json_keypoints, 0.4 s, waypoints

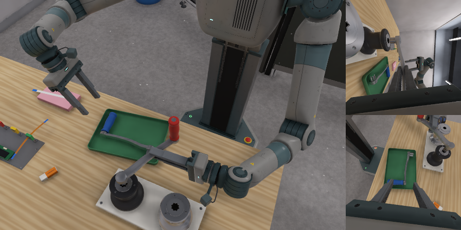R 540 -333 183, -6 43 -90, 99 15 0, 70. L 602 -35 176, 9 -99 -6, 12 -5 99, 12. Camera 935 207 905, -53 -29 -80, -47 88 0
{"right": {"points": [547.1, -384.8, 290.9, 495.5, -340.0, 182.6, 584.1, -327.0, 182.8]}, "left": {"points": [591.3, 84.6, 183.8, 603.6, -35.5, 191.9, 600.0, -33.8, 160.6]}}

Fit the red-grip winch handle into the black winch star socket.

{"right": {"points": [547.0, -384.7, 291.0, 495.4, -340.0, 182.6, 584.0, -326.9, 182.8]}, "left": {"points": [591.9, 84.4, 171.1, 603.6, -35.4, 173.8, 601.4, -34.4, 154.0]}}
